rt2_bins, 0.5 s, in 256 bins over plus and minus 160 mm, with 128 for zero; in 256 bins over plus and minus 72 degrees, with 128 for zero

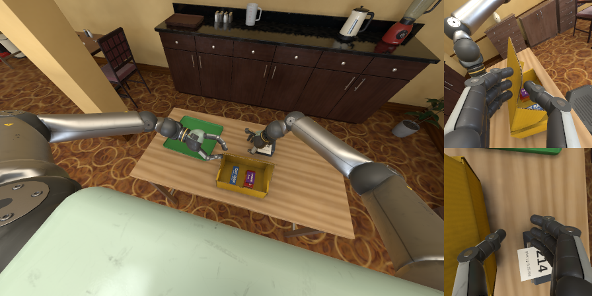R 622 -11 118, 21 34 -92, 98 -6 20, 40, tips 0 -30 145, 23 29 147, 0 29 147, -23 29 147. L 437 110 287, -3 -95 -31, -86 19 -47, 19, tips 0 19 145, 23 -16 147, 0 -18 146, -23 -16 147. Base. Head 16 56. Camera 124 21 801, 53 15 -83, 27 -96 0

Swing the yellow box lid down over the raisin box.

0 119 127 117 128 128 127 115 128 121 128 128 135 128 128 135 128 128 135 128 127 122 125 128 128 128 252 128 122 128 128 134 128 128 134 128 128 135 128 128 128 128 128 128
